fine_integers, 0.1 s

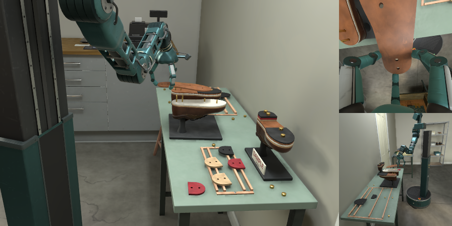R 104 568 245, 0 0 -100, -27 -96 0, 72, tips 0 -44 152, 41 24 152, -36 21 151. Base. Camera 496 -696 657, -26 89 -39, 95 29 3
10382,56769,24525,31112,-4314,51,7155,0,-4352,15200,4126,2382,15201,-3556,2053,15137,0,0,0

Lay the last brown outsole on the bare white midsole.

11696,57338,24409,31168,-4600,278,5641,100,-2751,14803,2226,82,14500,-1968,2360,14859,-6,0,-2
